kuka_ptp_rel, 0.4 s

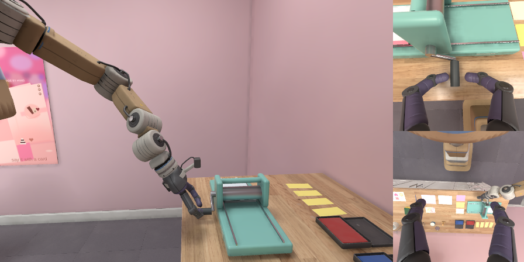R joints 158 -18 -114 71 -63 75 95, 283 28 542, 0 0 -100, 0 100 0, 126, tips 0 -74 146, 0 74 147. L joints 54 38 -97 83 -19 -42 -161, 485 276 38, 57 0 -82, 0 -100 0, 28, tips 0 19 130, 0 -25 133. Torso joints 743. Camera 448 -283 376, 5 98 -19, 100 -5 -2

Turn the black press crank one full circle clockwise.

L: PTP_REL {A1 3.34, A2 1.36, A3 -10.74, A4 -5.08, A5 6.92, A6 7.68, A7 2.05}
L: GRIP(21.6)
L: SET_index({index_x 0.0, index_y 5.9, index_z -3.3})
